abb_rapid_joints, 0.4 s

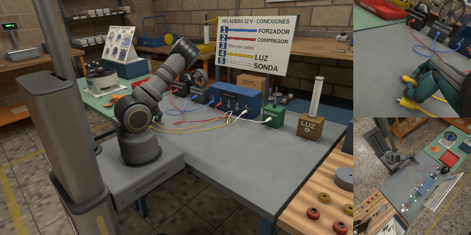R joints 14 52 61 135 51 -44 -31, 320 294 5, -16 38 -91, 99 8 -14, 2, tips 15 28 89, 16 48 91, 5 37 58. Torso joints 553. Base. Camera -266 -611 573, 56 69 -46, 74 -67 -9
MoveAbsJ [14.0,52.4,60.8,135.4,50.9,-43.9,-31.2], vmax, fine, tool0;
g_MoveTo 2.1;
Set_thumb [15.0,27.7,89.4];
Set_index [15.6,48.0,90.8];
Set_middle [5.2,36.7,58.1];
Set_torso [553.5];
Set_base [0.0,0.0,0.0];

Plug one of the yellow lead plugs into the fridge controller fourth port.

MoveAbsJ [18.8,46.2,65.2,135.4,62.1,-45.5,-28.1], vmax, fine, tool0;
g_MoveTo 0.0;
Set_thumb [15.0,30.7,88.4];
Set_index [15.6,45.0,89.8];
Set_middle [5.2,36.7,55.1];
